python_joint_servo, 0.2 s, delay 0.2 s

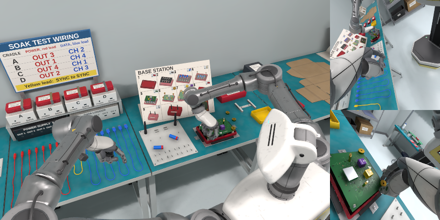R joints 89 50 -90 98 123 -99 -135, 552 -216 54, 0 0 -100, -96 -29 0, 19, tips 15 31 135, 25 67 136, 7 66 135, -11 47 60. L joints 114 91 -103 118 134 -63 -49, 512 323 230, 0 14 -99, -6 99 14, 0, tips 27 -85 102, 31 -119 131, 6 -44 70, -11 -41 63. Torso joints 625. Base. Camera -113 455 998, 65 -40 -65, -54 -84 -1
right.servo_j([1.547, 0.872, -1.579, 1.706, 2.142, -1.736, -2.354])
right.gripper.move(0.019)
right.move_thumb(0.015, 0.031, 0.135)
right.move_index(0.025, 0.067, 0.136)
right.move_middle(0.007, 0.066, 0.135)
right.move_ring(-0.011, 0.047, 0.060)
left.servo_j([1.994, 1.590, -1.802, 2.051, 2.337, -1.105, -0.858])
left.gripper.move(0.000)
left.move_thumb(0.027, -0.085, 0.102)
left.move_index(0.031, -0.119, 0.131)
left.move_middle(0.006, -0.044, 0.070)
left.move_ring(-0.011, -0.041, 0.063)
torso.move(0.625)
base.move(0.000, 0.000, 0.000)

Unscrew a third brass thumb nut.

right.servo_j([1.523, 1.026, -1.582, 1.686, 2.362, -1.395, -1.824])
right.gripper.move(0.027)
right.move_thumb(0.015, 0.029, 0.134)
right.move_index(0.025, 0.072, 0.136)
right.move_middle(0.007, 0.072, 0.135)
right.move_ring(-0.011, 0.044, 0.069)
left.servo_j([1.995, 1.591, -1.802, 2.052, 2.336, -1.105, -0.858])
left.move_thumb(0.027, -0.085, 0.103)
left.move_middle(0.006, -0.043, 0.070)
left.move_ring(-0.010, -0.040, 0.064)
base.move(0.000, 0.000, 0.001)
